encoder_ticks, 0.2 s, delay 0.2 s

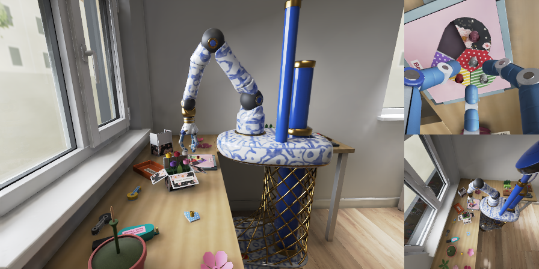R joints -39 35 -42 135 53 29 -6, 376 11 87, -2 1 -100, 76 -65 -2, 32, tips 0 -24 146, 21 12 146, -21 12 146. Torso joints 553. Base. Camera 176 1044 445, 13 -96 -26, -99 -13 -2
1602,2448,1570,3581,2650,2383,1975,32,0,-24,146,21,12,146,-21,12,146,553,0,0,2048

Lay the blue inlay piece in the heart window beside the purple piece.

1284,2322,1386,3556,2428,2505,2226,32,0,-24,146,20,11,147,-21,13,146,553,0,0,2048
